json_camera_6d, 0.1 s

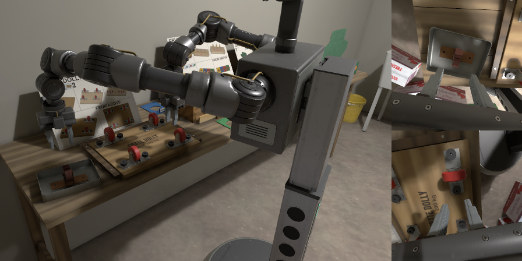R -103 -41 1314, -4 87 48, 73 36 -58, 31. L -464 43 1081, -4 88 48, 86 -22 47, 52. Base. Camera 751, 4 -87 -48
{"right": {"position": [-0.103, -0.041, 1.314], "rotation": [0.683, -0.328, 0.653, 0.730, 0.358, -0.583], "gripper": 0.031}, "left": {"position": [-0.464, 0.043, 1.081], "rotation": [-0.515, -0.430, 0.742, 0.856, -0.220, 0.467], "gripper": 0.052}, "base": [0.000, 0.000, 0.000]}

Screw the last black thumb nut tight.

{"right": {"position": [-0.101, -0.084, 1.290], "rotation": [0.682, -0.329, 0.652, 0.730, 0.355, -0.584], "gripper": 0.032}, "left": {"position": [-0.464, 0.043, 1.081], "rotation": [-0.515, -0.430, 0.742, 0.856, -0.220, 0.467], "gripper": 0.052}, "base": [0.000, 0.000, 0.000]}
